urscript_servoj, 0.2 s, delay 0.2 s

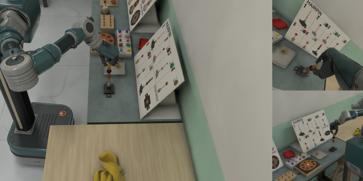R joints 120 62 -112 130 -110 69 -112, 477 -161 176, 0 0 -100, 100 7 0, 10, tips 14 28 125, 15 62 125, 7 45 62, -10 43 56, -22 42 51. Torso joints 660. Base. Camera 559 -1100 1069, 4 66 -75, 100 4 8
servoj([2.0997, 1.0867, -1.9516, 2.2619, -1.9276, 1.2030, -1.9525])
rq_move(227)
set_thumb([0.014, 0.028, 0.125])
set_index([0.015, 0.062, 0.125])
set_middle([0.007, 0.045, 0.062])
set_ring([-0.010, 0.043, 0.056])
set_little([-0.022, 0.042, 0.051])
set_torso([0.660])
set_base([0.000, 0.000, 0.0000])

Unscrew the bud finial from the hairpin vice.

servoj([2.0954, 0.7612, -1.9692, 2.1567, -1.8122, 1.7103, -0.9826])
rq_move(219)
set_thumb([0.015, 0.026, 0.124])
set_index([0.015, 0.067, 0.126])
set_middle([0.007, 0.043, 0.071])
set_ring([-0.010, 0.041, 0.064])
set_little([-0.021, 0.039, 0.056])
set_base([0.000, 0.000, -0.0006])
